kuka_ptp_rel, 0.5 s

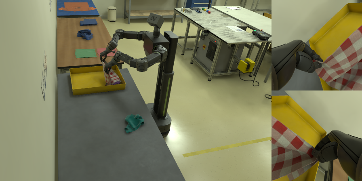R joints 83 40 -88 110 45 -76 74, 562 -108 174, 8 0 -100, 100 1 8, 0, tips 15 39 101, 14 50 104, 4 40 104, -10 41 102, -24 42 92. L joints 90 42 -96 112 47 -74 80, 559 121 175, 8 0 -100, -100 -2 -8, 0, tips 10 -34 103, 19 -41 105, 1 -44 106, -10 -39 102, -23 -40 92. Torso joints 715. Base. Camera 898 1954 1236, -27 -78 -56, -96 29 6

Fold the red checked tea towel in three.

R: PTP_REL {A1 9.85, A2 0.97, A3 -3.52, A4 2.50, A5 6.46, A6 -0.71, A7 1.47}
L: PTP_REL {A1 10.10, A2 0.06, A3 -3.46, A4 1.87, A5 6.87, A6 -0.38, A7 0.66}
